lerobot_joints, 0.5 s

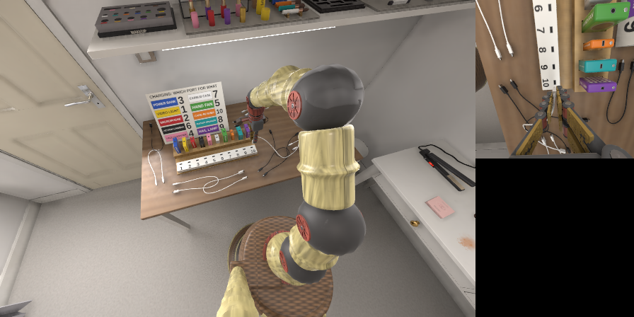R joints -12 16 22 95 -5 47 90, 591 102 117, 1 -6 -100, 97 26 0, 7. Torso joints 133. Base. Camera 45 193 828, 51 0 -86, 1 -100 0
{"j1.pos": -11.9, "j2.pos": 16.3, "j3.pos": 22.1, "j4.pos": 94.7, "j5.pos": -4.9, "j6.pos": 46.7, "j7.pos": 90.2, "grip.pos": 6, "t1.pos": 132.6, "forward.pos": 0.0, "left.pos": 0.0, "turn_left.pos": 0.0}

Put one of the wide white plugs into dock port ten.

{"j1.pos": -12.6, "j2.pos": 17.9, "j3.pos": 23.4, "j4.pos": 94.5, "j5.pos": -4.5, "j6.pos": 44.1, "j7.pos": 90.8, "grip.pos": 0, "t1.pos": 132.6, "forward.pos": 0.0, "left.pos": 0.0, "turn_left.pos": 0.0}
